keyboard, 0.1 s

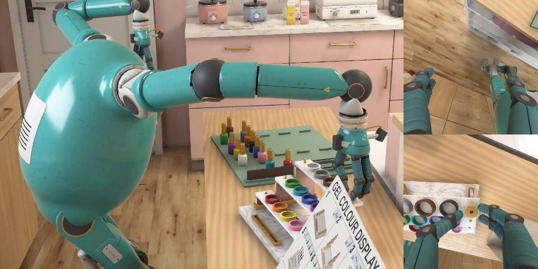R 305 591 1233, 1 100 0, 37 -1 -93, 27, tips 0 -23 146, 12 21 147, -12 22 147. L -229 532 2169, 0 100 0, 42 0 -91, 126, tips 0 75 145, 12 -74 147, -12 -74 147. Base. Camera 750, -1 34 94, 100 4 0

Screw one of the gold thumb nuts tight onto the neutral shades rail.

R> r1 s1 q12
